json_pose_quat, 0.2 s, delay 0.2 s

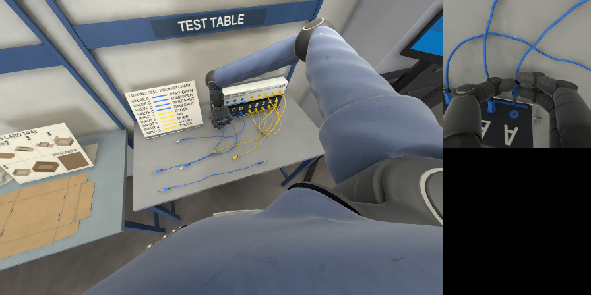R 784 -239 45, 2 -15 -99, -3 99 -15, 3, tips 0 -15 159, 15 9 160, -15 13 161. Base. Head -17 57. Camera 125 -26 844, 51 -16 -85, -29 -96 0
{"arm": {"position": [0.784, -0.239, 0.045], "rotation": [0.008, -0.014, 0.997, -0.075], "gripper": 0.003, "thumb": [0.000, -0.015, 0.159], "index": [0.015, 0.009, 0.160], "middle": [-0.015, 0.013, 0.161]}, "base": [0.000, 0.000, 0.000], "head": [-0.299, 1.001]}

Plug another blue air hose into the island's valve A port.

{"arm": {"position": [0.793, -0.238, 0.045], "rotation": [0.024, -0.020, 0.997, -0.075], "gripper": 0.000, "thumb": [0.000, 0.007, 0.144], "index": [0.015, -0.008, 0.149], "middle": [-0.015, -0.008, 0.149]}, "head": [-0.297, 1.000]}
